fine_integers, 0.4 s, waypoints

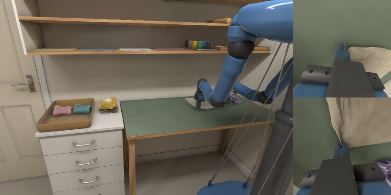R 544 -119 29, 9 0 -100, 100 -2 9, 2. L 547 117 30, 8 0 -100, 100 -2 8, 2. Base. Camera -646 844 620, 91 -20 -36, -21 -98 2
54384,-11943,2899,21931,21605,985,248,54735,11699,2976,21995,21591,899,163,0,0,0

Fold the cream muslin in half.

48548,-11933,2892,21920,21615,988,539,48902,11713,2958,21995,21566,926,48,0,-1,0
